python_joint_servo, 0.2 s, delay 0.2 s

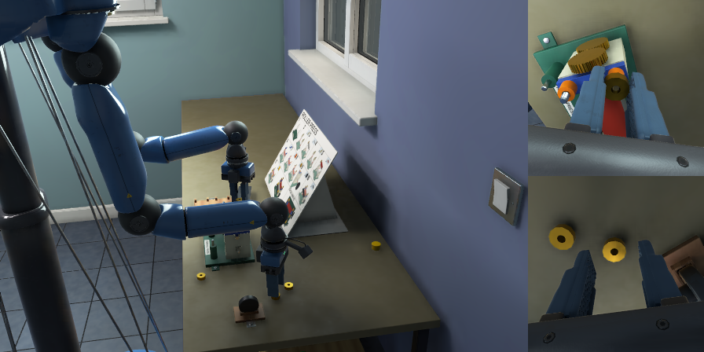R joints 15 1 88 0 -89 -151, 432 -312 43, 1 0 -100, -70 -71 0, 43. L joints -24 15 86 0 -101 -112, 493 36 132, 0 0 -100, 70 -72 0, 24. Torso joints 786. Base. Camera -76 -1279 868, 41 81 -42, 89 -46 -3
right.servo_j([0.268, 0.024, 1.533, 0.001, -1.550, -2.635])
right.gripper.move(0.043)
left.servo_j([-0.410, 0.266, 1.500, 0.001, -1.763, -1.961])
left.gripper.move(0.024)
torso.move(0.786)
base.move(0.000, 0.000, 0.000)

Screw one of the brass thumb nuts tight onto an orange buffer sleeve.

right.servo_j([0.261, 0.034, 1.446, 0.001, -1.474, -2.643])
left.servo_j([-0.410, 0.267, 1.499, 0.001, -1.762, -1.979])
left.gripper.move(0.039)
